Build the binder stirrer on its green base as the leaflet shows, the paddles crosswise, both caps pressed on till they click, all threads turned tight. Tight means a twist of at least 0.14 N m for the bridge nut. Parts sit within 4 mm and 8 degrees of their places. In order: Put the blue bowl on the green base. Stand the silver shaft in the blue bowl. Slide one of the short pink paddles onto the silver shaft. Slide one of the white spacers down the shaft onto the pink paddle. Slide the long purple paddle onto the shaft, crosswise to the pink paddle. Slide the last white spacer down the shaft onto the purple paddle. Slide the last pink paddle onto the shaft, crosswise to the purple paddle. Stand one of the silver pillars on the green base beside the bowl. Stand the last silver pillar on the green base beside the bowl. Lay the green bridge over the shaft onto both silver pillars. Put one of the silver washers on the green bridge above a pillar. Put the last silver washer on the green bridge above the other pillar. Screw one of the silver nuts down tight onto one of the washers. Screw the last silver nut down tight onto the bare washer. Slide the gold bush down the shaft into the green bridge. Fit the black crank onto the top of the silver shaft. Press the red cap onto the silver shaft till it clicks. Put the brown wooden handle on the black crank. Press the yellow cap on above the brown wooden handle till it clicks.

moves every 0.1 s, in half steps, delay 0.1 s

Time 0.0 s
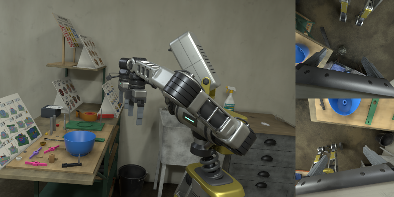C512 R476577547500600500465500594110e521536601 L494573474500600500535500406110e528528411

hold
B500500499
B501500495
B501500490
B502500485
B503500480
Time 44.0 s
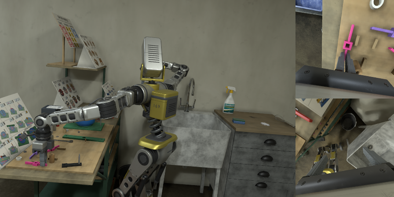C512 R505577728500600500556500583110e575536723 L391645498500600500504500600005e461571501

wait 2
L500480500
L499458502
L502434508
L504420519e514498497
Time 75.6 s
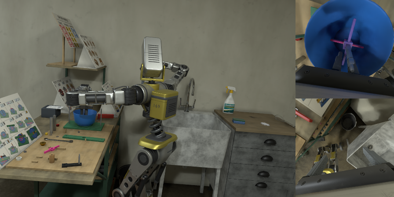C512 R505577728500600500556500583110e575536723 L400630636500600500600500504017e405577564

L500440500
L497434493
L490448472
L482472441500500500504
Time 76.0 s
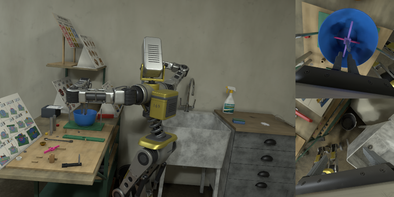C512 R505577728500600500556500583110e575536723 L400617635500600500600500504017e405572564

L471492415
L467504397
L464510390e536494406
L464512390500500500504
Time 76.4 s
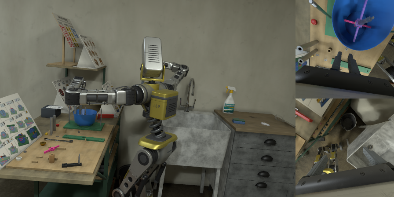C512 R505577728500600500556500583110e575536723 L393616616500600500600500504021e408571549

L464512390
L465516389
L465518389
L465518389497500501504
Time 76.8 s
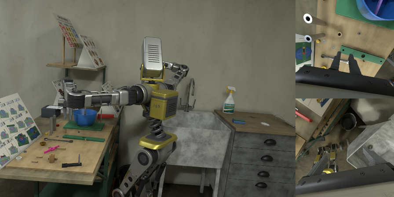C512 R505577728500600500556500583110e575536723 L385619592500600501600500504025e418570530

L464518390
L464520390
L464520390
L464522390500500500504
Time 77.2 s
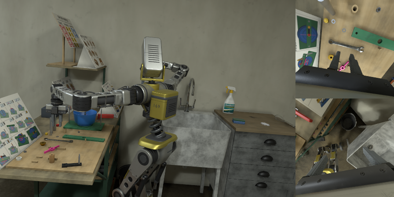C512 R505577728500600500556500583110e575536723 L377623568500600500600500504029e428570519

L464522390
L464524390
L466524391
L466524391500500500504
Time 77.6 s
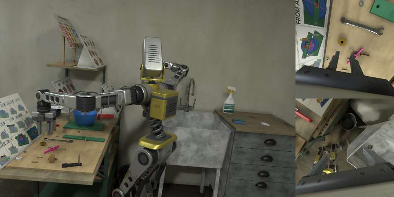C512 R505577728500600500556500583110e575536723 L369628544500600500600500504033e434569514

L464526390
L463528395499500502500
L466528401
L471526412
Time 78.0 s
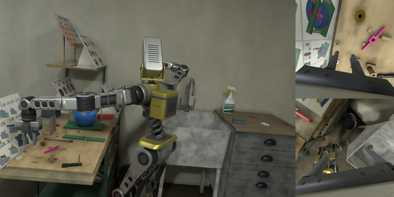C512 R505577728500600500556500583110e575536723 L362633521500600500600500505037e433569515

L479524435
L484520460499500502503
L491512482
hold
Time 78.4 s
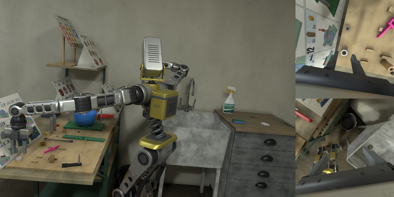C512 R505577728500600500556500583110e575536723 L357638508500600500600500505040e428572519

hold
hold
hold
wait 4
L499514502
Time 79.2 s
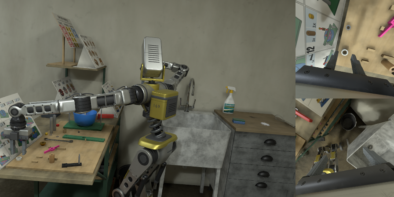C512 R505577728500600500556500583110e575536723 L357638508500600500600500504040e428572519

L499528502501500498500
L500532500
L502526501
L502514501
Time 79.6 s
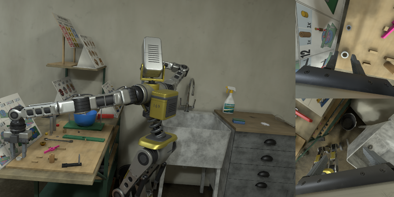C512 R505577728500600500556500583110e575536723 L357643508500600501600500505040e427574521

hold
hold
L500500500498500499460
hold
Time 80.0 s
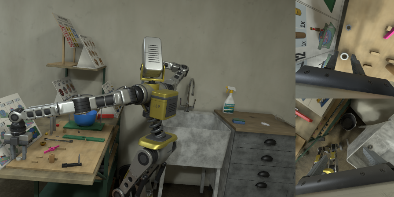C512 R505577728500600500556500583110e575536723 L357645508500600501600500504040e427574521

L500500500500500500500
hold
hold
hold
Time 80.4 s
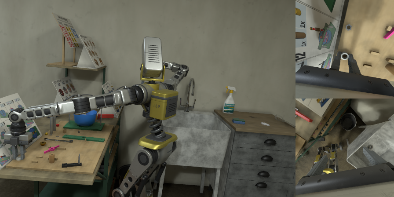C512 R505577728500600500556500583110e575536723 L357645508501600500600499505023e426574521

L501480506
L504460515
L512442540
L519434564
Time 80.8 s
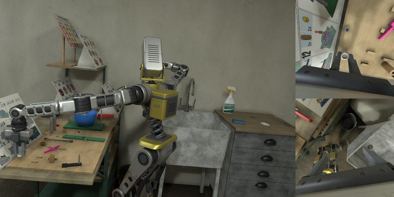C512 R505577728500600500556500583110e575536723 L358639511500600500600500505023e428573519

L526436586
L532442598
L532450605
L533456608
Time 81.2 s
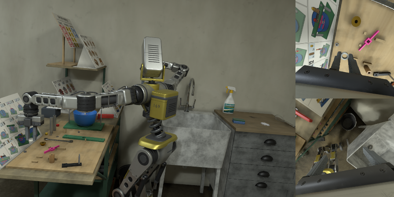C512 R505577728500600500556500583110e575536723 L364626530500600500600500504023e434569514

L533462610
L535464611
L536468614
L536470614
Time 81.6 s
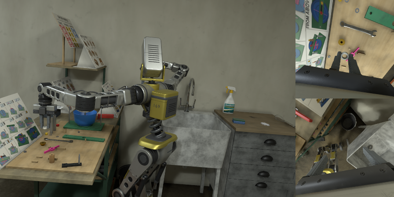C512 R505577728500600500556500583110e575536723 L372617553500600500600500505023e433569515

L536472614
L534474613
Re500500500 L534474613e453502548
L536476614e451498554
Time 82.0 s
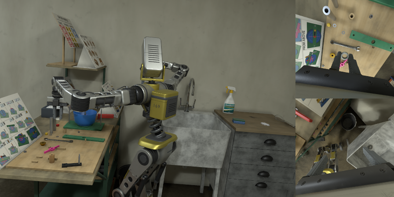C512 R505577728500600500556500583110e575536723 L379611577500600500600500505023e425570521

L536478614
L537480613
L536480614
L536482614
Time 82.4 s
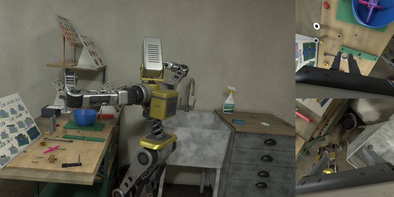C512 R505577728500600500556500583110e575536723 L388606602500600500600500505023e415570535

Re500500500 L536484614e462482590
L536486614e469474591
L533490608e477472591
L531494596e485474582
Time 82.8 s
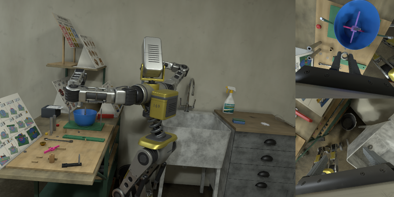C512 R505577728500600500556500583110e575536723 L396603626501600500600500505023e406567555

L522500574e492482565
L515504549
L509504523
L503502507
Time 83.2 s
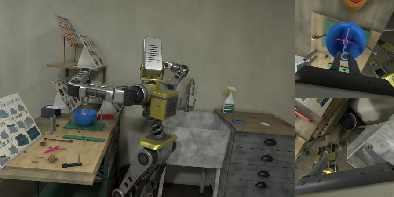C512 R505577728500600500556500583110e575536723 L400603641501600500600499504023e404564570

hold
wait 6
L499502509
L499506516
L498510518
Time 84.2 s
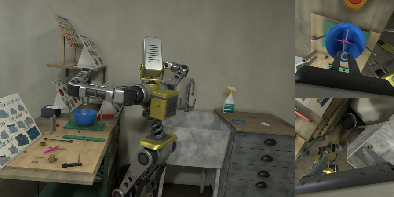C512 R505577728500600500556500583110e575536723 L400603641501600500600499505023e404564571

L496510512
L498506506
L501502503
hold
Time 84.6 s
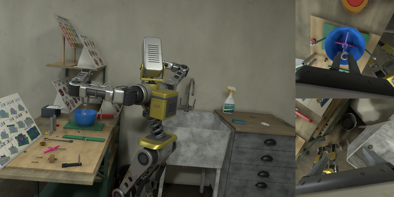C512 R505577728500600500556500583110e575536723 L400605644501600500600499505023e404565573

hold
L500512500
L500526500
L500534500
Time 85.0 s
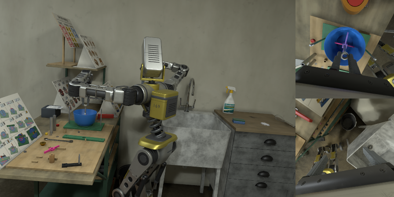C512 R505577728500600500556500583110e575536723 L400607644501600500600499505023e404565574

L500536500
L500536500
L500534500
L500532500
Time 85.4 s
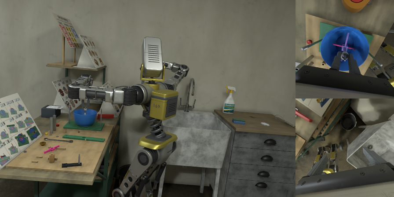C512 R505577728500600500556500583110e575536723 L400615644501600500600499504023e404568573

L500528500
L500524500
L500520500
hold
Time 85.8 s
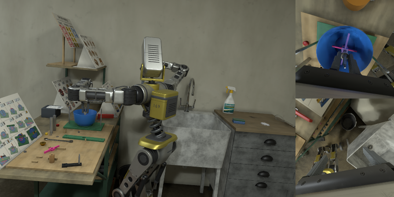C512 R505577728500600500556500583110e575536723 L400620644501600500600499505023e404571573

hold
hold
L500512500
L500526500
L500528500
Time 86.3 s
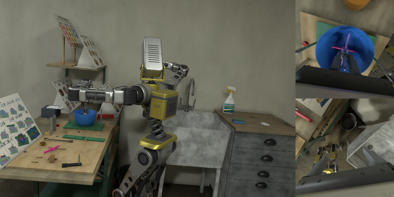C512 R505577728500600500556500583110e575536723 L400622644500600500600500505023e404572572

L500520500
L500512500
hold
hold
